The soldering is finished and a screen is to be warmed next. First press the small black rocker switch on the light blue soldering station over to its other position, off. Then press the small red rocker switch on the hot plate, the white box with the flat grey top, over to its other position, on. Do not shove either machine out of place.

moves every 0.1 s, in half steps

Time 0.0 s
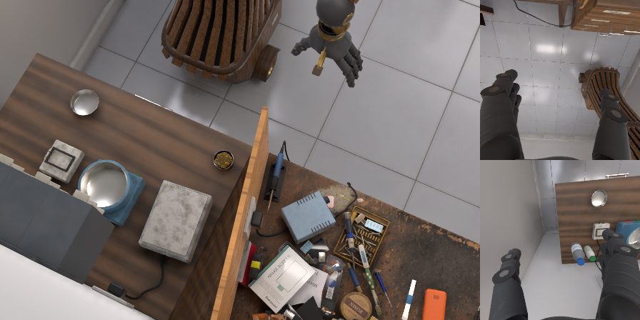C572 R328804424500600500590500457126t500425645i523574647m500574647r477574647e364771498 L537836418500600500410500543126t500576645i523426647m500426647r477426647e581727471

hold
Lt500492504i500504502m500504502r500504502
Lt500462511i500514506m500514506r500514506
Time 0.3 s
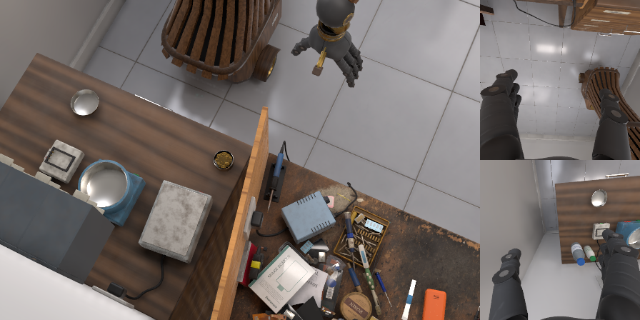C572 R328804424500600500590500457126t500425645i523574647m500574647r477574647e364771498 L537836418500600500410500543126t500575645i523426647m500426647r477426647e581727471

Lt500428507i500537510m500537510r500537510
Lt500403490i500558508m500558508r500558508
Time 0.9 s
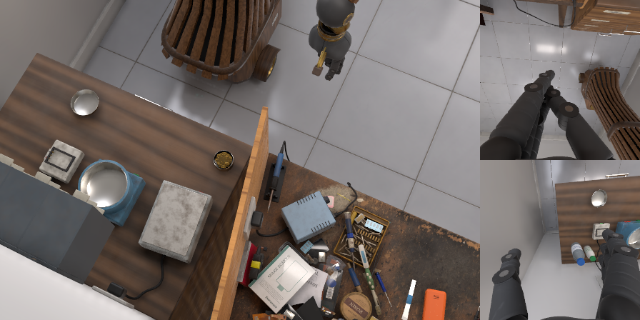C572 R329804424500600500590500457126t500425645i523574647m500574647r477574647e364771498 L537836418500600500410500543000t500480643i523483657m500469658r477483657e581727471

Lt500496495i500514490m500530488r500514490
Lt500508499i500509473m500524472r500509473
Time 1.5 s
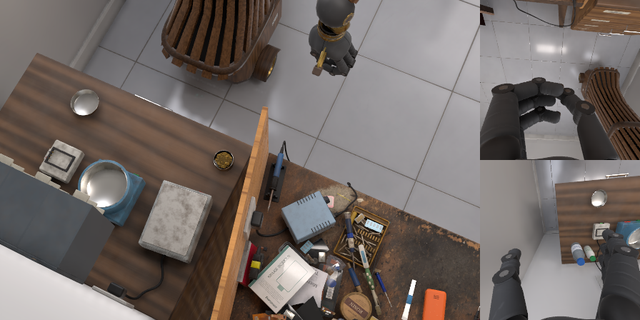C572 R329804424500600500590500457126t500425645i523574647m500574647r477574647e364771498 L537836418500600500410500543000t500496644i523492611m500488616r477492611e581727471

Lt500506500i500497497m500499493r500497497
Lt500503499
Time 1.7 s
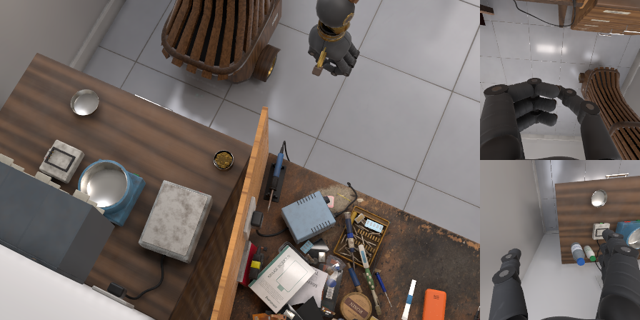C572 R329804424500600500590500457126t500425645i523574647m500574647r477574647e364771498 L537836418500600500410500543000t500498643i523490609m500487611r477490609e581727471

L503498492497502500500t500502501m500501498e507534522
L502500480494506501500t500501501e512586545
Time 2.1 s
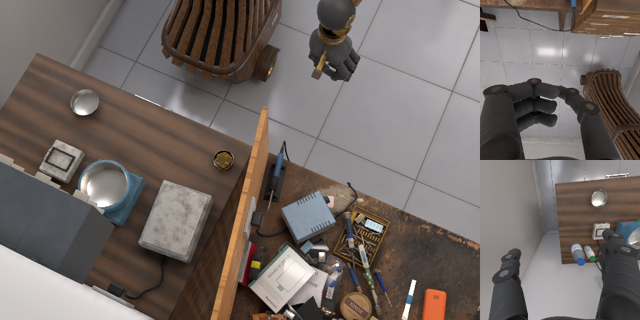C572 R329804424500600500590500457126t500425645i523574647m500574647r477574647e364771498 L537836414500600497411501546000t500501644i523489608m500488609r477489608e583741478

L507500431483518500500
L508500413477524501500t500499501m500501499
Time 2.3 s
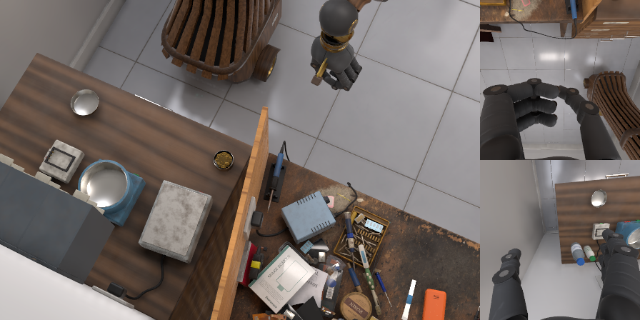C572 R329804424500600500590500457126t500425645i523574647m500574647r477574647e364771498 L537836407499600491415503552000t500501645i523489608m500488609r477489608e581750481

L510496409477526501500
L515492413476526500500
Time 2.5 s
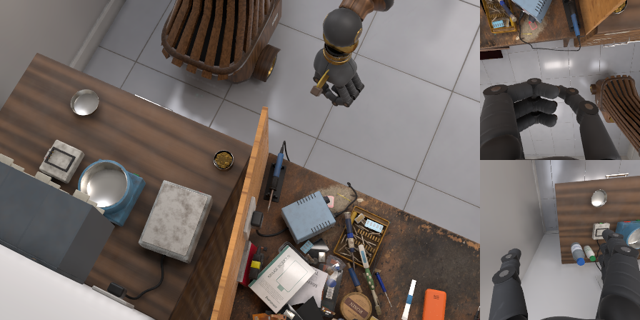C572 R329804424500600500590500457126t500425645i523574647m500574647r477574647e364771498 L538836396496599483420507560000t500501645i523489608m500488609r477489608e578758481

L518488418474526502500
L522484423474526502500
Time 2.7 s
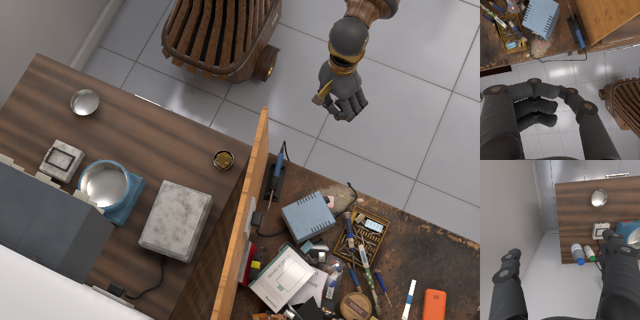C572 R329804424500600500590500457126t500425645i523574647m500574647r477574647e364771498 L540835387493597475427512567000t500500645i523489608m500488608r477489608e576761479

L524480427474526502500
L528474429474526502500
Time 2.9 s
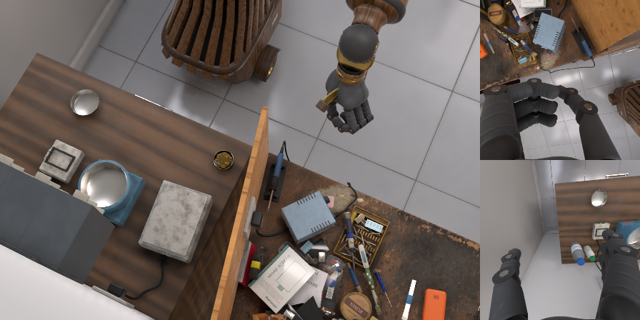C572 R329804424500600500590500457126t500425645i523574647m500574647r477574647e364771498 L542834381491595469432517572000t500500645i523489608m500488608r477489608e574762478

L531470434474524502500
L534468438474524502500
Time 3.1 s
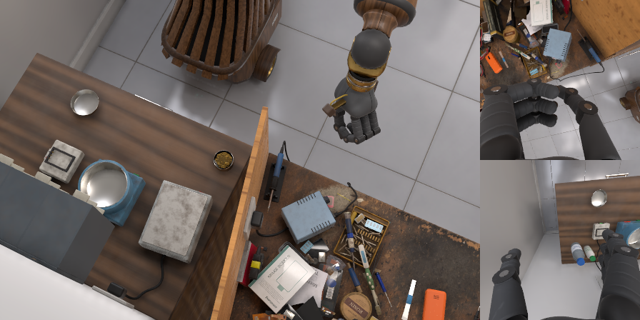C572 R329804424500600500590500457126t500425645i523574647m500574647r477574647e364771498 L545830371485590460441524577000t500500645i523489608m500488608r477489608e574762476

L536464442476526500500
L538460446476526500500
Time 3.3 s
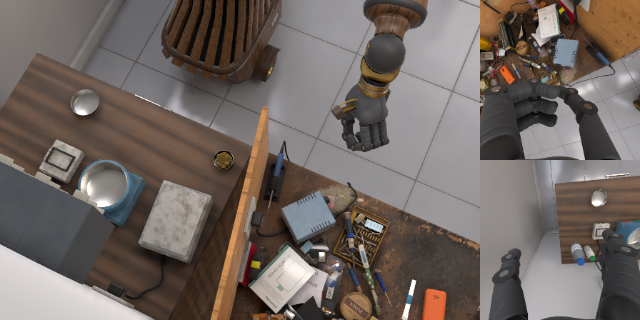C572 R329804424500600500590500457126t500425645i523574647m500574647r477574647e364771498 L549826364480586454449531580000t500500645i523489608m500488608r477489608e573761474

L540458450474526502500
L535464456477522501500
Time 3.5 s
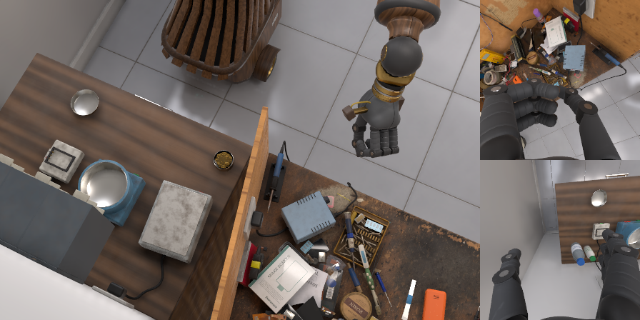C572 R329804424500600500590500457126t500425645i523574647m500574647r477574647e364771498 L552822359476583450455537581000t500500645i523489608m500488608r477489608e573759473

L525474461483518500500
L512486472489512502500
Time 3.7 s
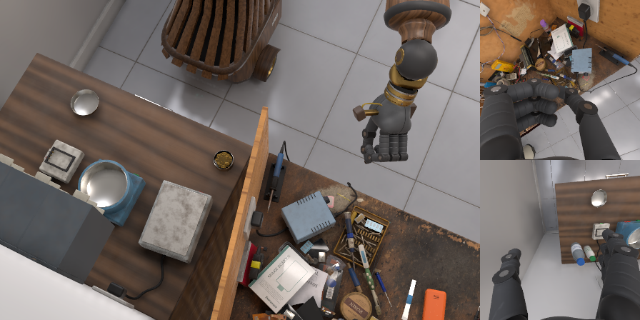C572 R329804424500600500590500457126t500425645i523574647m500574647r477574647e364771498 L556818353470578445462544582000t500500645i523489608m500488608r477489608e571760470

L504496488494506501500
L501498498
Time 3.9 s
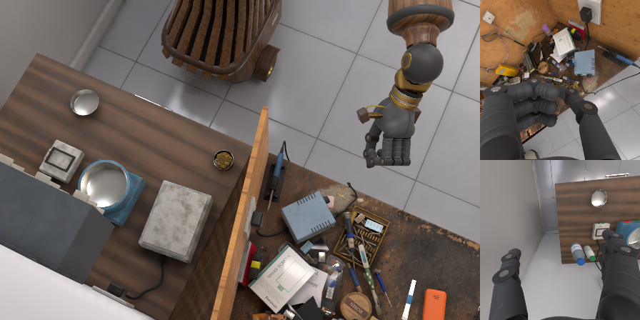C572 R329804424500600500590500457126t500425645i523574647m500574647r477574647e364771498 L556817351468576444464545582000t500500645i523489608m500488608r477489608e570761469

hold
hold
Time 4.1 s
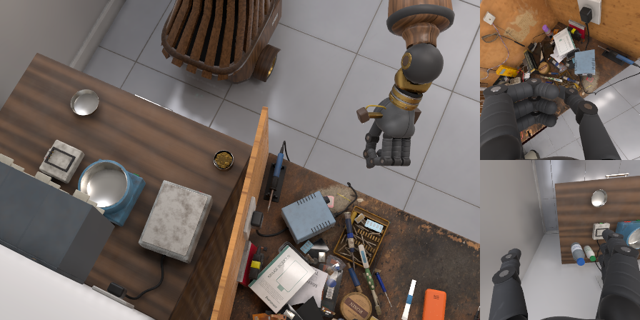C572 R329804424500600500590500457126t500425645i523574647m500574647r477574647e364771498 L557817351468576444464546582000t500500645i523489608m500488608r477489608e570761469

hold
L500500500
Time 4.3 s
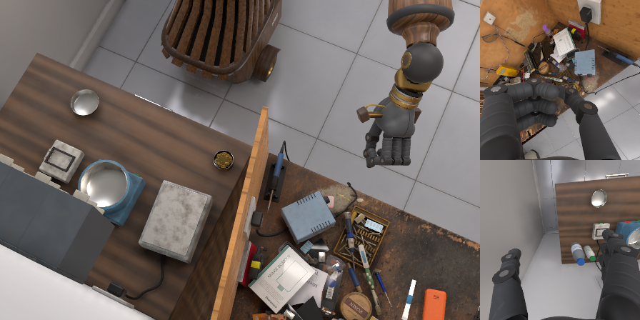C572 R329804424500600500590500457126t500425645i523574647m500574647r477574647e364771498 L557817352468576444464546582000t500500645i523489608m500488608r477489608e570761469

R500504500 L500506500
R499514502e500516500 L500514500e500516500
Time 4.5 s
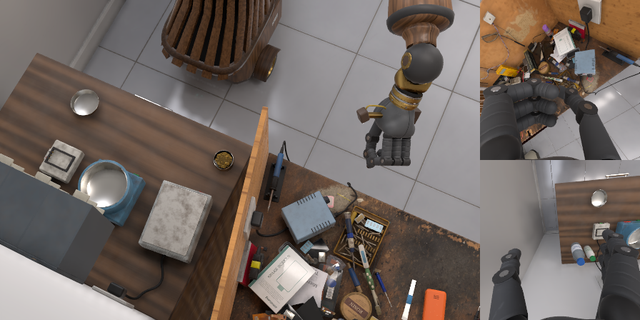C572 R329805424500600500590500457126t500425645i523574647m500574647r477574647e364771498 L557818352468576444464546582000t500500645i523489608m500488608r477489608e570761469

R499526502e500530500 L500524500e500528500
R500534500e500538500 L500534500e502536501
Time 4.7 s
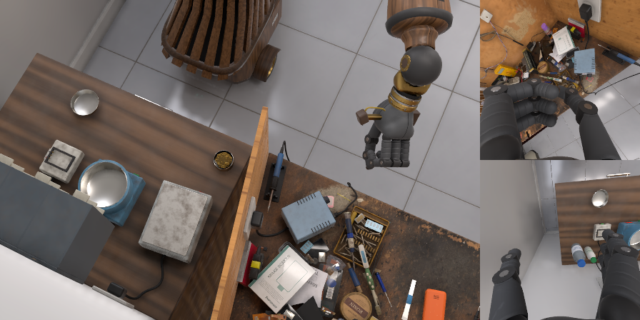C572 R328808424500600500590500457126t500425645i523574647m500574647r477574647e364775498 L557821352468576444464545582000t500500645i523489608m500488608r477489608e570764469

R500542500e500542500 L500542500e500542500
R500552500e502546501 L500552500e496548499
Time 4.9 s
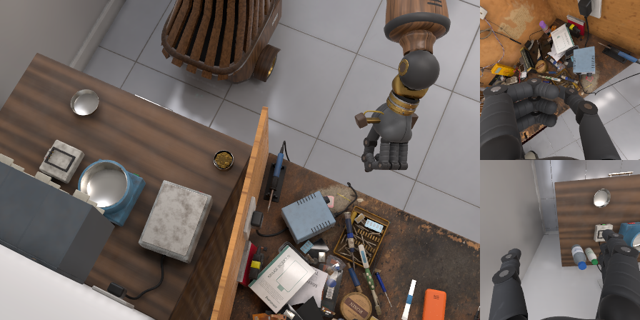C572 R328813424500600500590500457126t500425645i523574647m500574647r477574647e364779498 L557826352468576444464546582000t500500645i523489608m500488608r477489608e570769469

R500550500e502544501 L500550500e496548499
R500544500e502542501 L500546500e497544500
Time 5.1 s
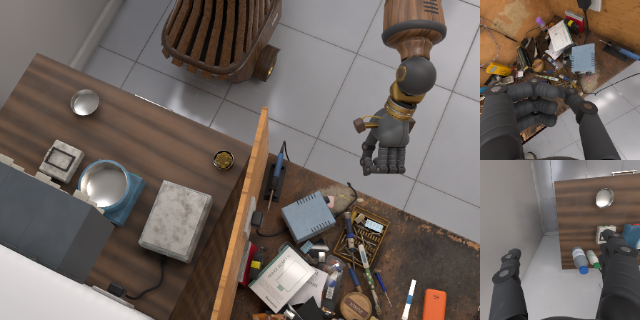C572 R328819424500600500590500457126t500425645i523574647m500574647r477574647e364784498 L557832351468576444464545582000t500500645i523489608m500488608r477489608e569775469

R502538501e500540500 L500538500e500540500
R502538501e500540500 L499536502e502538501
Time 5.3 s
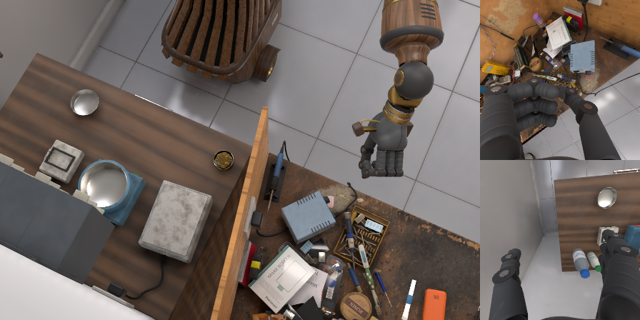C572 R329823424500600500590500457126t500425645i523574647m500574647r477574647e364789498 L556836351468576444464546582000t500500645i523489608m500488608r477489608e569780469

R500540500e500540500 L500538503e502538501
R499538502e500540500 L502538501e502538501
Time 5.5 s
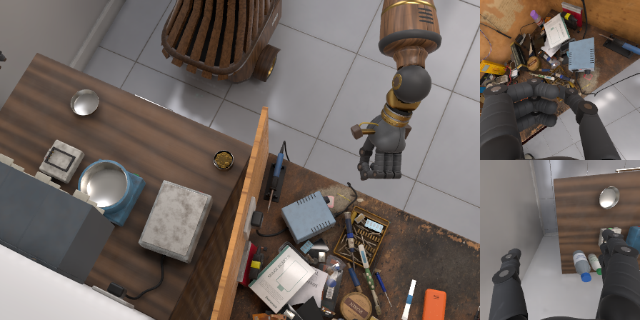C572 R329828424500600500590500457126t500425645i523574647m500574647r477574647e364793498 L556841352468576444464546582000t500500645i523489608m500488608r477489608e569784469

R499536502e500540500 L500538500e500540500
R500538500e500540500 L500538500e500540500
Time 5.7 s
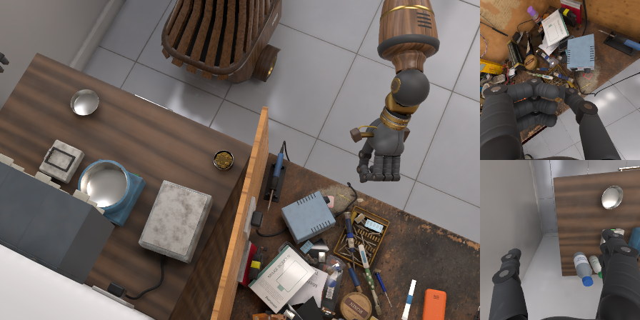C572 R329831424500600500590500457126t500425645i523574647m500574647r477574647e364798498 L557844351468576444464546582000t500500645i523489608m500488608r477489608e569788469

R500540500e500540500 L500538500e500540500
R500538500e500540500 L500538500e500540500
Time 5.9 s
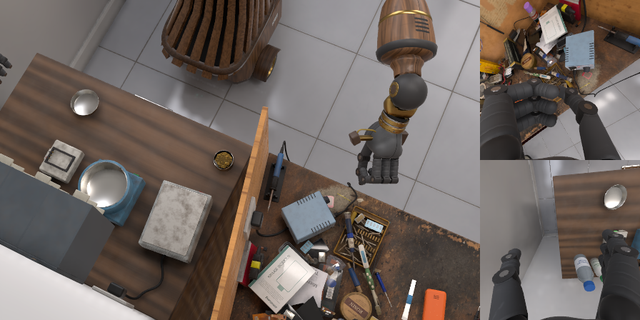C572 R329837424500600500590500457126t500425645i523574647m500574647r477574647e364803498 L557850351468576444464546582000t500500645i523489608m500488608r477489608e569793469

R500538500e500540500 L500540500e500540500
R500538500e500540500 L499540502e502540501
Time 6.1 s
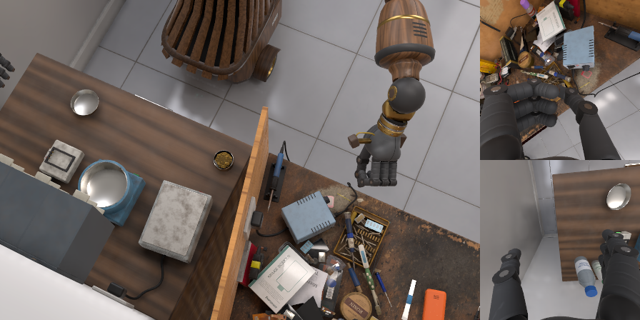C572 R328841424500600500590500457126t500425645i523574647m500574647r477574647e364807498 L556854351468576444464546582000t500500645i523489608m500488608r477489608e569798469

R502540501e500542500 L500540503e502540501
R500540503e500542500 L502538501e500540500
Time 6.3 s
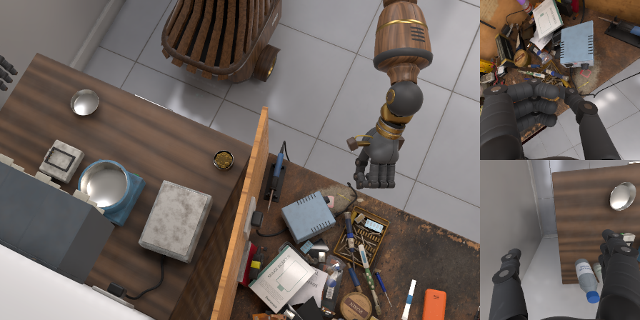C572 R329846424500600500590500457126t500425645i523574647m500574647r477574647e364812498 L556859352468576444464546582000t500500645i523489608m500488608r477489608e569802469

R499536502e500540500 L500534500e500538500
R500528500e500536497 L500528500e504532501
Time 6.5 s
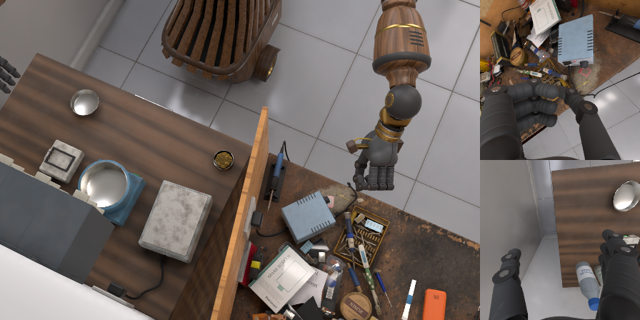C572 R329849424500600500590500457126t500425645i523574647m500574647r477574647e364816498 L557862352468576444464546582000t500500645i523489608m500488608r477489608e569806469

R500516500e500524497 L500516500e504522501
L500506500
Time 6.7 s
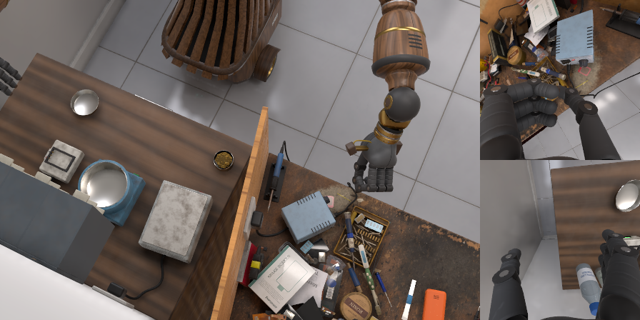C572 R329852424500600500590500457126t500425645i523574647m500574647r477574647e364819498 L557865351468576444464545582000t500500645i523489608m500488608r477489608e570809469

hold
hold
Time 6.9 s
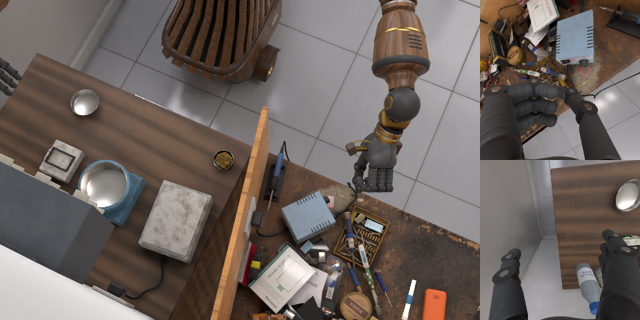C572 R329852424500600500590500457126t500425645i523574647m500574647r477574647e364819498 L557865351468576444464546582000t500500645i523489608m500488608r477489608e570809469

L499500502
hold
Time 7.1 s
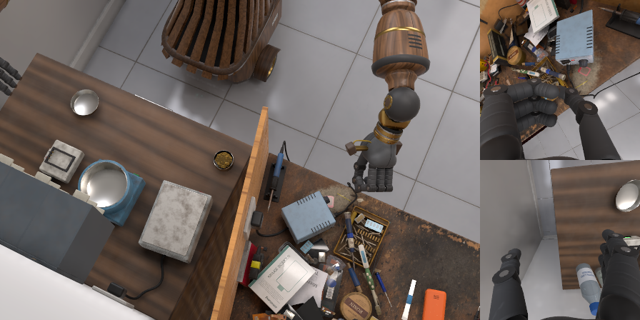C572 R328852424500600500590500457126t500425645i523574647m500574647r477574647e364819498 L556865351468576444464546582000t500500645i523489608m500488608r477489608e570809469

L500504497
L492520487
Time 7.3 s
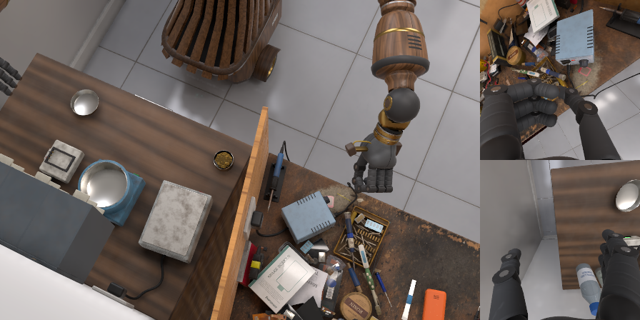C572 R329852424500600500590500457126t500425645i523574647m500574647r477574647e364819498 L556866351468576444464546582000t500500645i523489608m500488608r477489608e569809469

L483540476
L473558462
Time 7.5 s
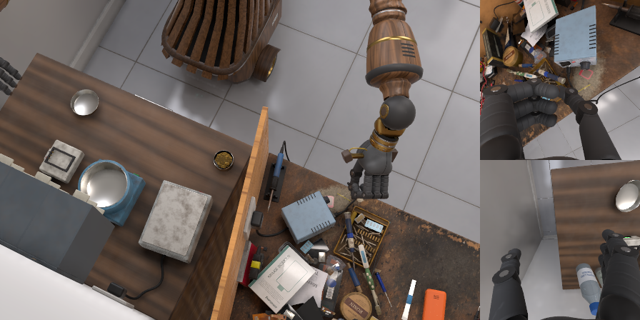C572 R329852424500600500590500457126t500425645i523574647m500574647r477574647e364819498 L554872348468576444464545582000t500500645i523489608m500488608r477489608e564814466

L467566457
L467548467
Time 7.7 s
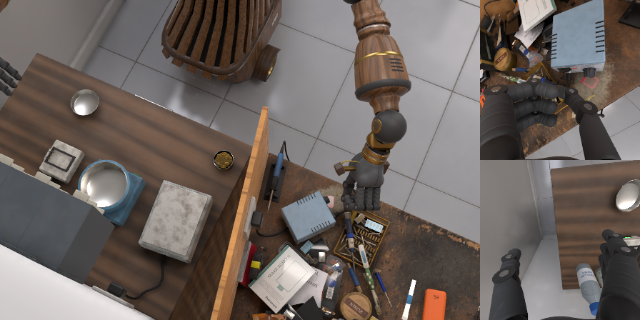C572 R328852424500600500590500457126t500425645i523574647m500574647r477574647e364819498 L550879343468576444464545582000t500500645i523489608m500488608r477489608e555819460

L475526480
L482510490
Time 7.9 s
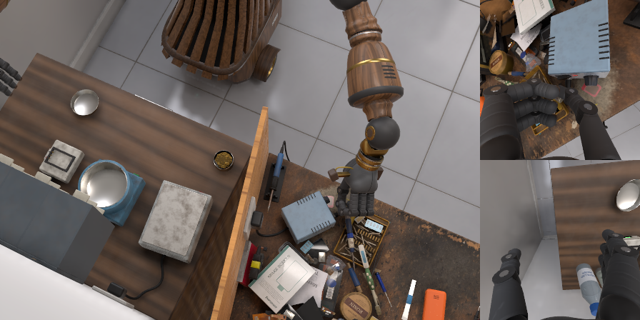C572 R328852424500600500590500457126t500425645i523574647m500574647r477574647e364819498 L547881341468576444464545582000t500500645i523489608m500488608r477489608e550820457

L486502492
L486500492
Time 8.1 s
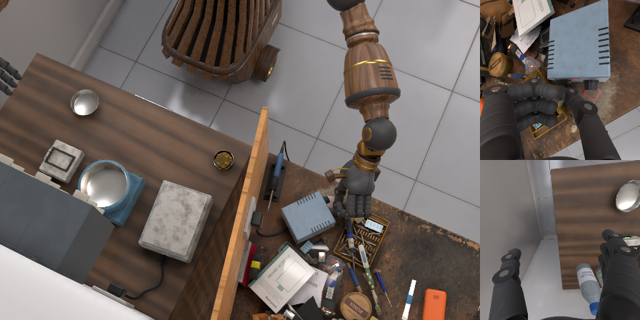C572 R329852424500600500590500457126t500425645i523574647m500574647r477574647e364819498 L546881340468576444464545582000t500500645i523489608m500488608r477489608e549820456

L487498494
hold
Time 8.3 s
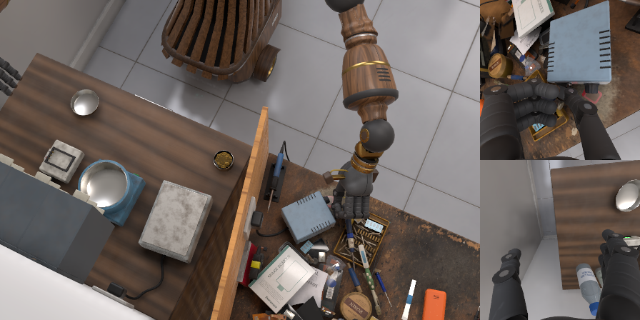C572 R329852424500600500590500457126t500425645i523574647m500574647r477574647e364819498 L545881340469577444464546582000t500499645i523489608m500488608r477489608e548820456

L497496500
L507494507
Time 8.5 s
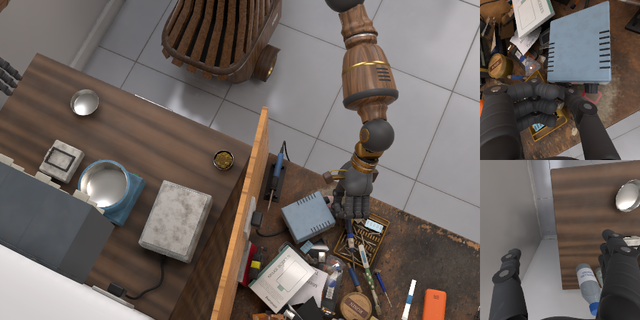C572 R329852424500600500590500457126t500425645i523574647m500574647r477574647e364819498 L545881340469576444464546582000t500499645i523489608m500488608r477489608e548820456

L522488518t500502501
L539474532t500501500
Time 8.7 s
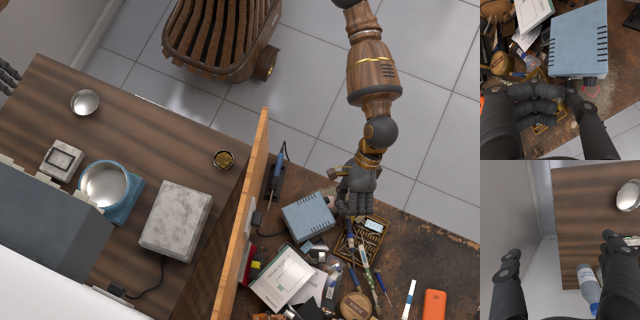C572 R328852424500600500590500457126t500425645i523574647m500574647r477574647e364819498 L548879342469576444464546582000t500500645i523489608m500488608r477489608e551820458

L545462541
L534460538
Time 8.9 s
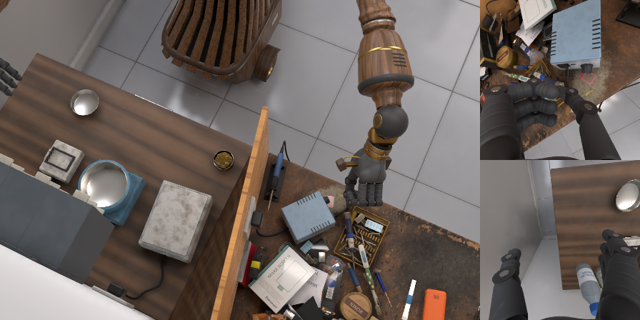C572 R329852424500600500590500457126t500425645i523574647m500574647r477574647e364819498 L553875347469576443464546581000t500500645i523489608m500488608r477489608e558818463

L518466530
L506482516
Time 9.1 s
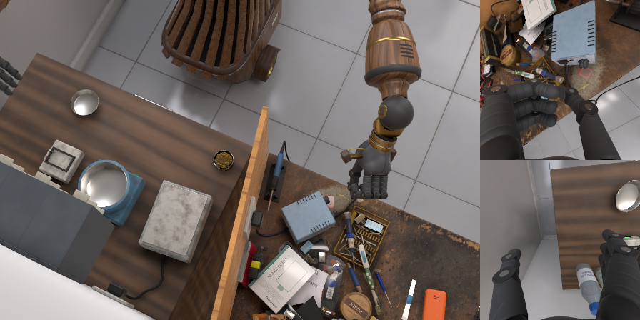C572 R329852424500600500590500457126t500425645i523574647m500574647r477574647e364819498 L555872350469576443464546581000t500500645i523489608m500488608r477489608e564815467

hold
hold
